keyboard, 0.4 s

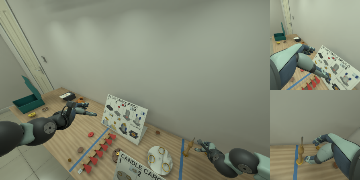R 387 566 286, -23 84 49, 90 0 43, 50, tips 13 8 105, 20 71 105, 5 71 105, -9 34 55. L -218 307 329, 60 55 58, 70 0 -72, 81, tips 13 10 103, 18 -89 104, 3 -89 105, -11 -90 102. Base. Camera 747, 0 51 86, 100 0 0

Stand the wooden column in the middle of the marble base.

R> a10 f34 w24 x13 thumb 0 5 0 index 0 -7 0 middle 0 -7 0 L> w1
